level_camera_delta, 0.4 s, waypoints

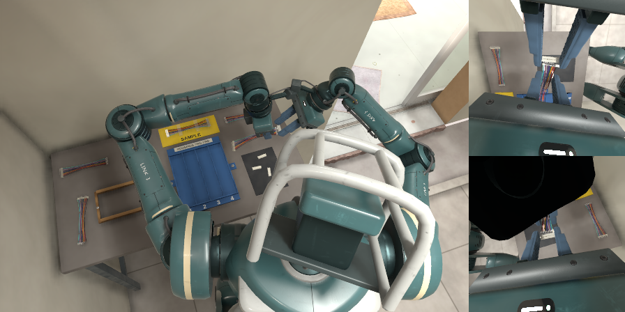R 138 826 525, -63 77 -13, -20 0 98, 29. L 99 839 519, 24 97 4, 8 2 -100, 21. Base. Camera 1812, 1 89 46, 100 -1 0

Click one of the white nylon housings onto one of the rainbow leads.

R498500499501502500471 L500500500500500500479 B500500500
